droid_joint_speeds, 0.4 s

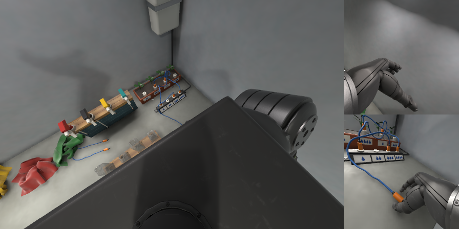R joints -38 12 -10 98 -54 -32 117, 263 -250 14, 36 21 -91, 60 -80 6, 18, tips 13 18 105, 13 61 105, 5 36 62, -8 33 55, -18 33 50. L joints 47 95 -7 143 61 -67 139, 433 282 710, 77 -56 -31, -60 -80 -3, 81, tips 13 10 103, 18 -89 104, 3 -89 105, -11 -90 102, -24 -88 86. Torso joints 916. Base. Head -34 66. Camera 100 -32 783, 34 -23 -91, -56 -83 0

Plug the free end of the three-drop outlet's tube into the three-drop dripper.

[0.01, 0.00, 0.00, -0.02, -0.01, 0.01, 0.01, 1.00, 0.000, 0.008, 0.001, 0.000, -0.012, 0.000, 0.000, 0.000, 0.000, 0.000, 0.000, 0.000, 0.000, 0.000, 0.000, -0.06, -0.07, 0.08, 0.00, -0.01, -0.07, -0.03, 0.00, 0.000, 0.000, 0.000, 0.000, 0.000, 0.000, 0.000, 0.000, 0.000, 0.000, 0.000, 0.000, 0.000, 0.000, 0.000, -0.001, 0.000, 0.000, 0.000, 0.00, 0.00]
